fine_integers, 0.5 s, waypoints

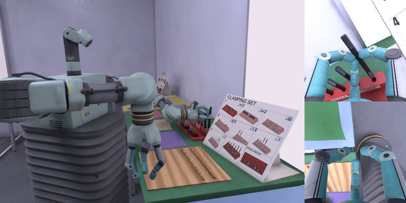R 481 -301 160, 1 0 -100, -100 8 -1, 25, tips 0 -21 147, 18 11 147, -18 10 147. L 585 461 134, 87 48 -9, 48 -87 0, 6, tips 0 16 133, 4 -6 131, -8 -7 131. Base. Camera 707 -835 486, -34 92 -20, 94 34 -3
48118,-30102,15998,-21320,23010,-44,2547,0,-2051,14688,1803,1052,14658,-1809,1031,14664,58535,46100,13376,-20299,-5196,-18554,650,0,1609,13252,441,-613,13136,-766,-658,13083,0,0,0

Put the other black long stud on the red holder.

48107,-30123,15990,-21319,23008,-40,2588,0,-2061,14688,1868,1045,14655,-1823,1030,14660,58553,46060,12858,-20304,-5204,-18557,27,0,849,12806,-220,119,12459,-187,-141,12583,-9,-11,-2
